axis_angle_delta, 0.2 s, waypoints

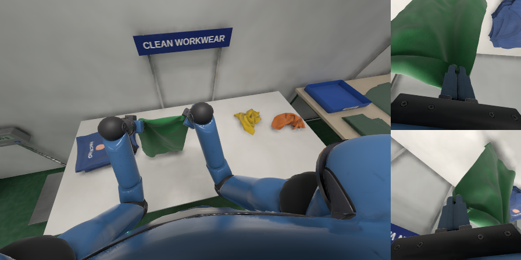R 529 -73 1234, 60 10 -79, -67 61 -43, 4. L 531 159 1234, 61 -11 -78, 18 98 0, 6. Base. Head -12 55. Camera 102 -11 1751, 56 -12 -82, -21 -98 0

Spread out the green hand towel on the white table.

right position: -0.1 -0.3 0.0; rotation: 0.02 -0.14 -0.99 0.5; gripper: 0.0
left position: 0.0 -0.2 0.1; rotation: 0.52 -0.45 0.72 0.2; gripper: 0.5
base: 0.1 2.3 0.0
